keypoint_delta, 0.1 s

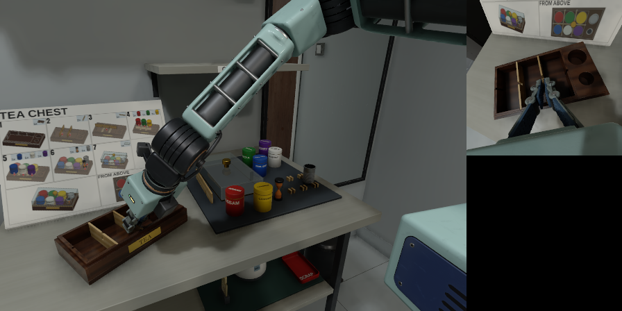R -224 346 476, -51 78 37, 60 1 80, 6. Camera 393, 0 36 93, 100 0 0

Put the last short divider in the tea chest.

R500501500494500492505500508
